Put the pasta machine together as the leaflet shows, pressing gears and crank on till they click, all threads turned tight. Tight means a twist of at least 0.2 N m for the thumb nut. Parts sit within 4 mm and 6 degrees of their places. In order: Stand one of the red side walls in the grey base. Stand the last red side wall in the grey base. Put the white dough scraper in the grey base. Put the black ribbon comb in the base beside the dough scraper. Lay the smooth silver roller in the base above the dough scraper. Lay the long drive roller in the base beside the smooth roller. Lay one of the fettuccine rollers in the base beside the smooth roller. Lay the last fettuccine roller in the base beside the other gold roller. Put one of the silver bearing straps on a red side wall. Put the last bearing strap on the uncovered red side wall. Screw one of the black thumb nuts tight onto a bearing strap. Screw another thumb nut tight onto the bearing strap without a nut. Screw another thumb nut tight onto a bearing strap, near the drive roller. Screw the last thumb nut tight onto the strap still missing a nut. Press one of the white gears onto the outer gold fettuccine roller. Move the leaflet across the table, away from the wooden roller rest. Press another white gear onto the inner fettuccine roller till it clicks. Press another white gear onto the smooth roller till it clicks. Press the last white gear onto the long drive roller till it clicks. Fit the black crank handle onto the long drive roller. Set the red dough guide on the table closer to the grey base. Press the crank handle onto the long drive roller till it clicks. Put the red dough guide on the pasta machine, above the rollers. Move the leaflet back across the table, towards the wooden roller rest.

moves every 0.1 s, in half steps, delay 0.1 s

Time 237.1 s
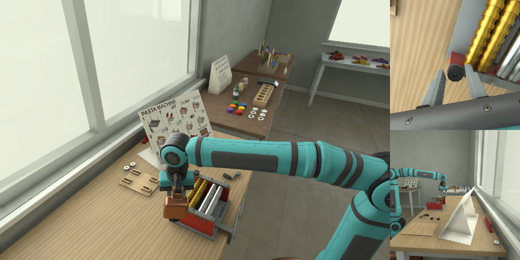C532 R492660384500600501598500521034

R502496499501380498500
R502498501501414498500
R502498501500456500466
R502498501500486500500
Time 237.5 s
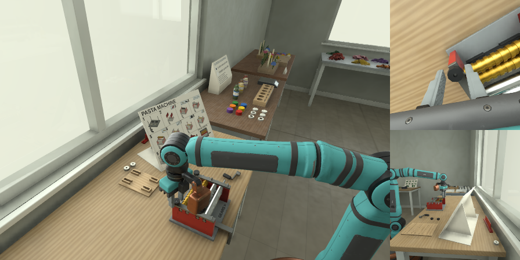C532 R492660384500600501565499576034

R502498499500504500500
R502498499500544500500
R502498499500588500500
R502498499500620500500
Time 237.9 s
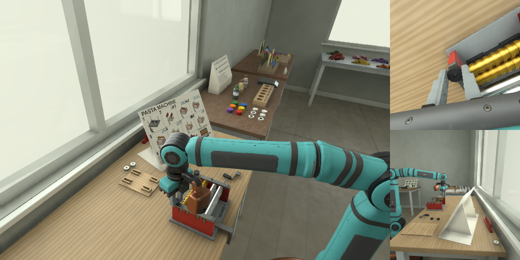C532 R492660384500600501573500569024

R502498499499630502500
R502498501499630502500
R502498501501630502500
R502498501499632502500
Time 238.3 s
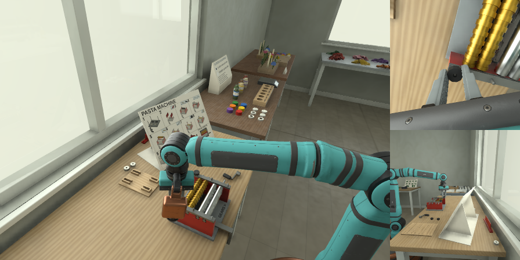C532 R492660384500600500600500497023

R501498498501632502500
R501498498501632502500
R501498498501630502500
R500498500501630502500
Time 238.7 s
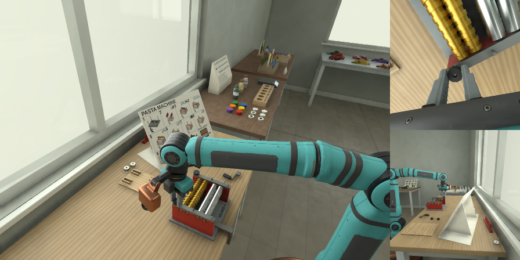C532 R492660384501600500567500426023

R500498500501632502500
R500498500501632502500
R500498500501632502500
R500498500501630502500
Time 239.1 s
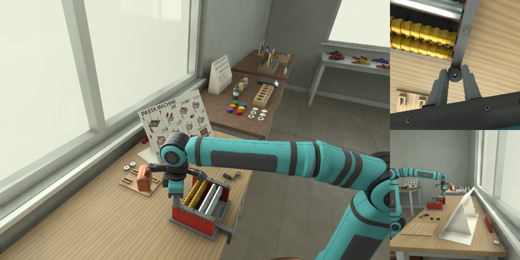C532 R492660384501600500493500400023

R500498500503630503500
R500498500504632501500
R500498500502632501500
R500498500502632501500
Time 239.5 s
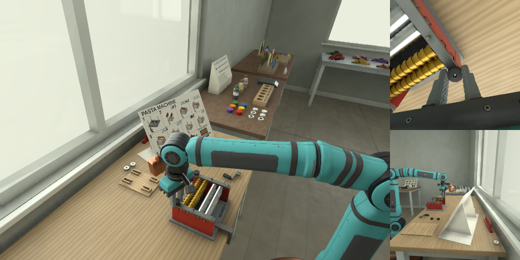C532 R492660384500600500423500436023

R500498500502630501500
R502498501502630501500
R502498501502632501500
R502498501502632501500
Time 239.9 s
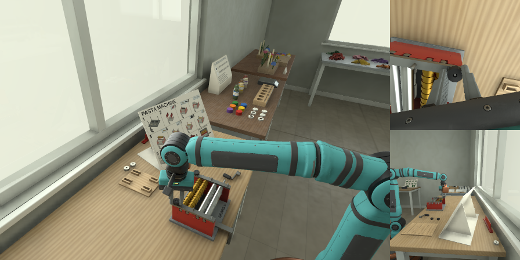C532 R492660384500600500401500511023

R502498501502632501500
R502498501502630501500
R502498501500630500500
R502498501499632502500
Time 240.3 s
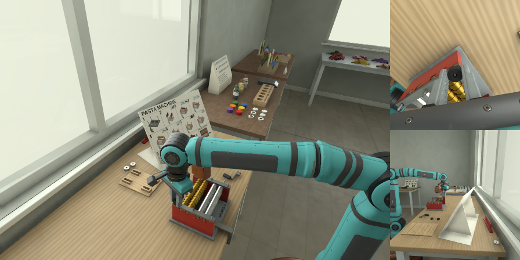C532 R492660384500600500440500580023

R502498501499624502500
R502498501501586502500
R502498501502544501500
hold
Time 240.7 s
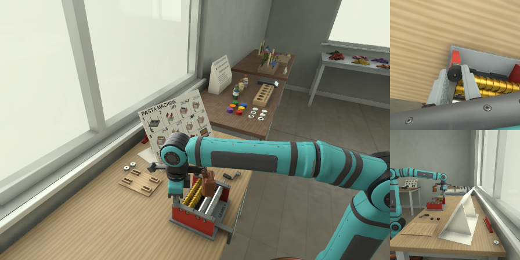C532 R492660384500600500502500600023

R502498501500502500500
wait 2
R502498501500482500511
R502498501500462500500
R502498501500426500500
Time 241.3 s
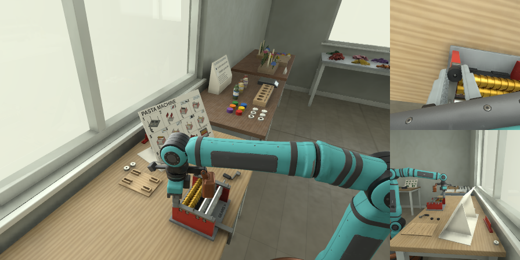C532 R492660384500600500502500600023

R502496499500396500500
R502496499500376500500
R502496499500370500500
R502498501500368500500
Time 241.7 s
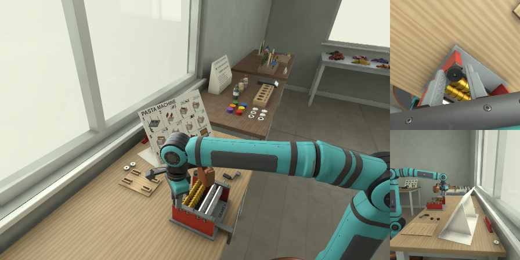C532 R492660384500600500449500586034

R502498501500368500500
R502498501500368500500
R502498499500368500500
R502498499500368500500
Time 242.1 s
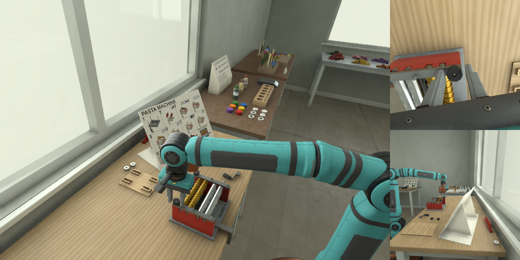C532 R492660384500600500403500523034

R502498499500368500500
R502498501500370500500
R502498501500370500500
R502498501500370500500
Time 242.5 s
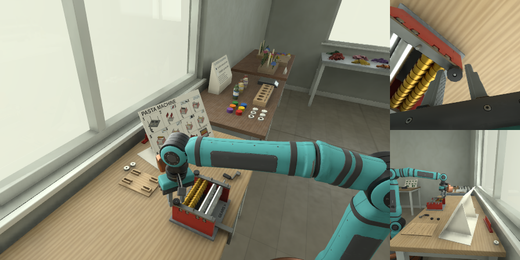C532 R492660384501600500417501445034

R502498499500368500500
R502498499500368500500
R502498501500368500500
R502496501498368499500
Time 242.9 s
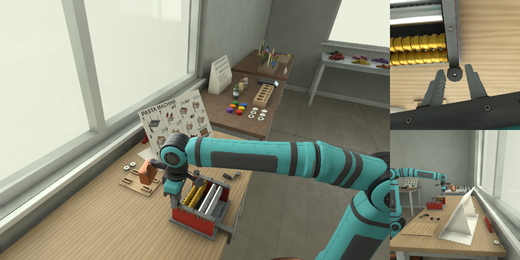C532 R492660384500600501482501402034

R502496501498368499500
R502496501498370499500
R502498501500370500500
R502498501500370500500
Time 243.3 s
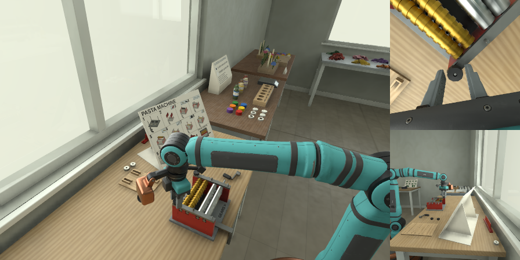C532 R492660384500600501559500419034

R502498499501368498500
R502498499501368498500
R502498499501376498500
R502498501498412499500
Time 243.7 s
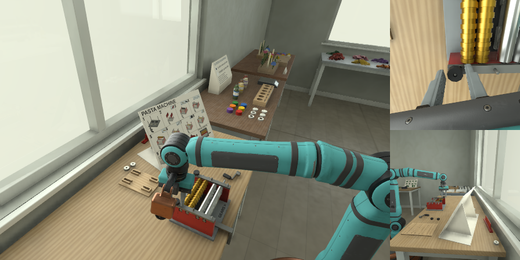C532 R492660384500600501599500487034

R502498501498454499466
hold
R502498499500504500500
R502498499500544500500
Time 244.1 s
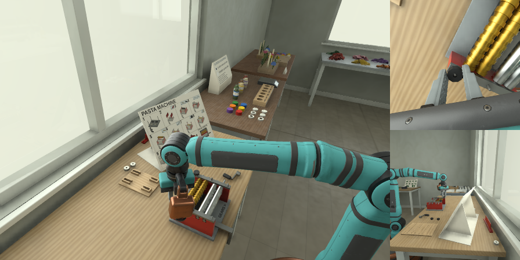C532 R492660384500600500596500526025

R502498499500588500500
R502498499500620500500
R501498498500630500500
R501498498502630501500
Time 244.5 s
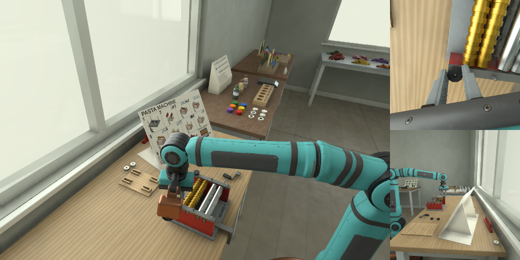C532 R492660384500600500599500485024

R500498500502632501500
R500498500501632502500
R500498500501632502500
R500498500501630502500
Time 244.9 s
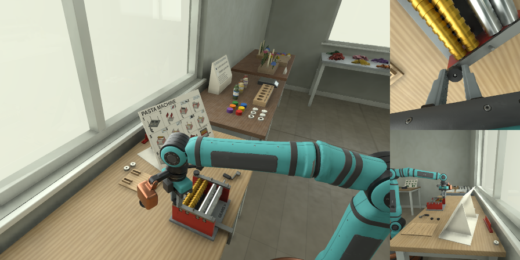C532 R492660384501600501557500418024

R500498500501630502500
R500498500501630502500
R500498500501632502500
R500498500501632502500
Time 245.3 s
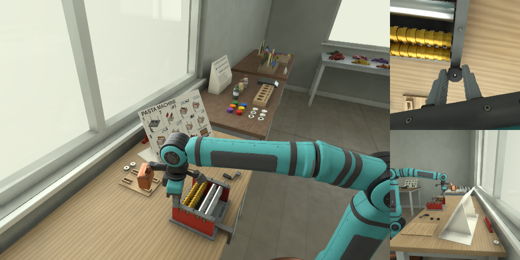C532 R492660384501600500481500402024

R500498500503632503500
R500498500502630501500
R500498500502630501500
R500498500502632501500
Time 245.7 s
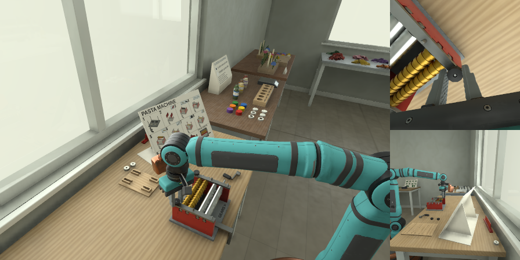C532 R492660384500600500416500446024

R502498501502630501500
R502498501502620501500
R502498501500608500500
R502498501500598500500
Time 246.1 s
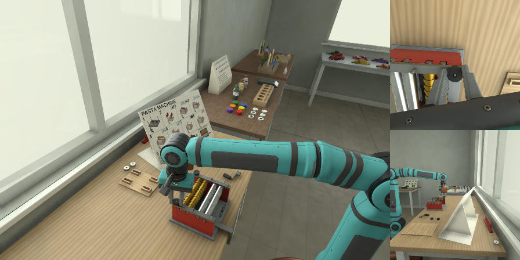C532 R492660384500600500402500522024

R502498501500592500500
R502498501500584500500
R502498501500574500500
R502498501502550501500
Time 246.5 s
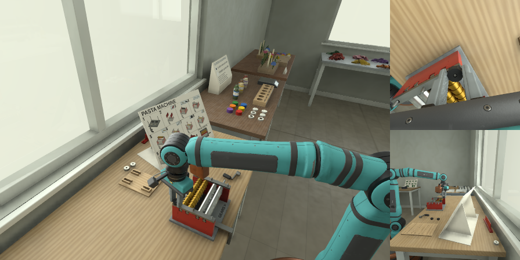C532 R492660384500600500431500572024

hold
hold
hold
R502498501499522502500
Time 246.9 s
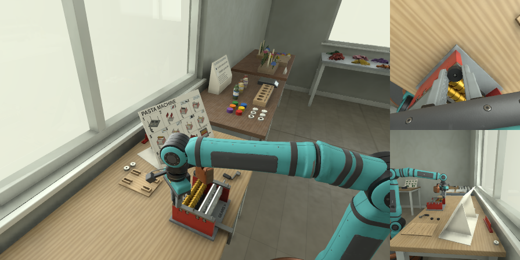C532 R492660384500600501448500585024

R502498501499540502500
R502498501499540502500
hold
R502498501500506500500
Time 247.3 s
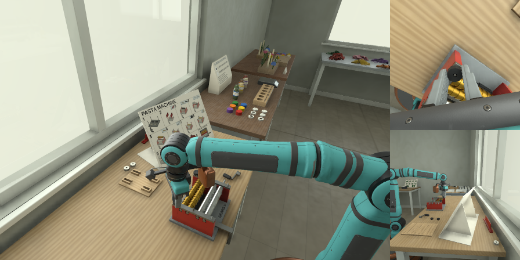C532 R492660384500600501463499593023

hold
hold
R502498501500534500500
R502498501500562500500
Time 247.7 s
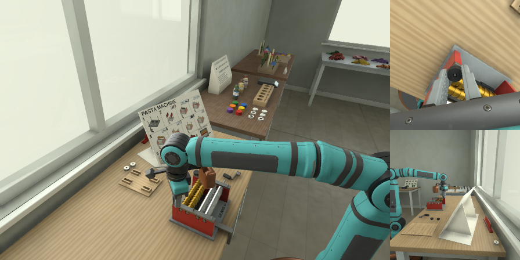C532 R492660384500600500466500594023

R500498500500560500500
hold
hold
hold
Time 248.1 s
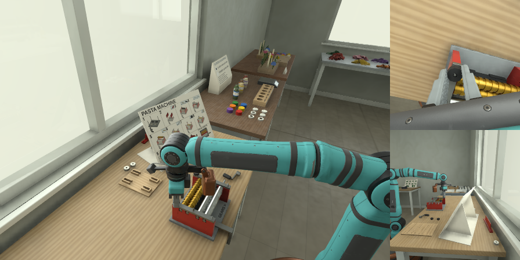C532 R492660384500600500494500600023

R502498501502502501512
hold
hold
R502496499499500502500
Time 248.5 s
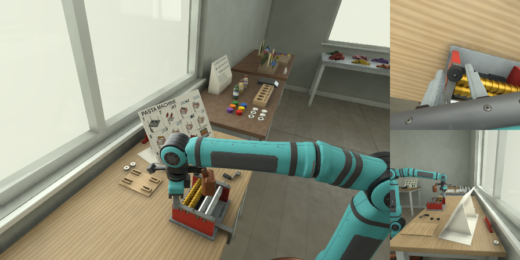C532 R492660384500600501495499600035

R502494499
R502482501
R502466501
R508446509500494500500
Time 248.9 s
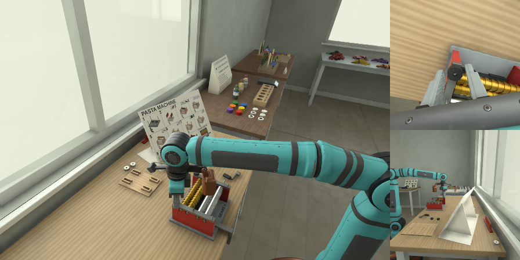C532 R492659384500600500495499600035

R515436521500484500500
R532442549500466500500
R546458573500448500503
R559482594500434500500
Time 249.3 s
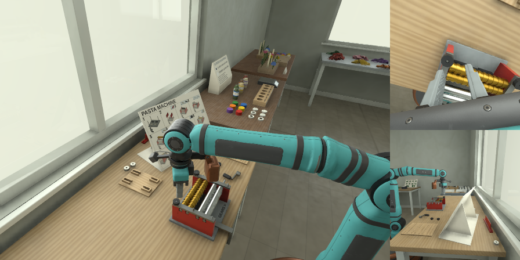C532 R495649389500600500482500598036

R564502604500426500500
R567516609501422498500
R568522611502422499500
R568522611502422499500
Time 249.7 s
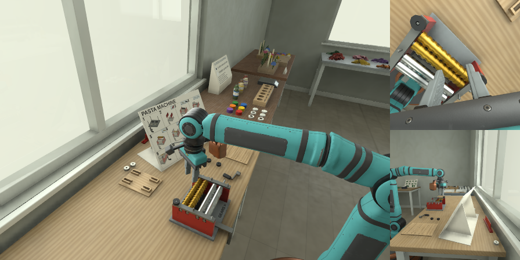C532 R506649408500600500441500581038

R570524612502422501503
R569522609502420501500
R569524609502420501500
R569524609502422499500
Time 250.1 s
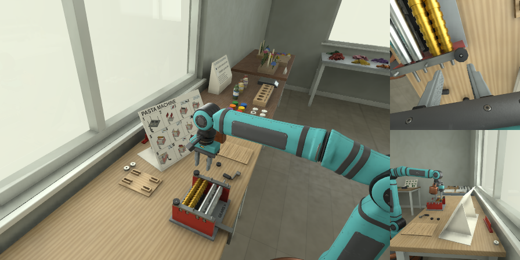C532 R517653427499600500410500544041

R568524611502422499500
R568524611502422499500
R568528611502422501503
R565538606502424501500
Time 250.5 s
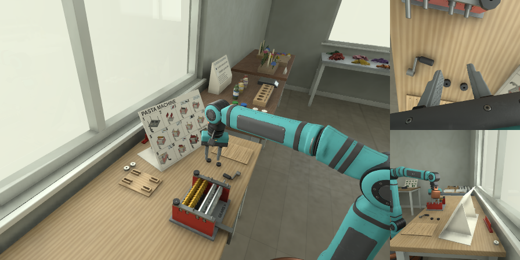C532 R529658447500600500400500497043

R561552599502428501500
R548568578501442498500
R535574554501460498500
R519566528502480499500
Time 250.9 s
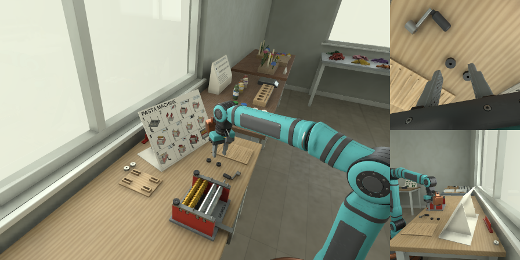C532 R539667464499600499410499457044

R508550509
R502526501502498501500
hold
hold
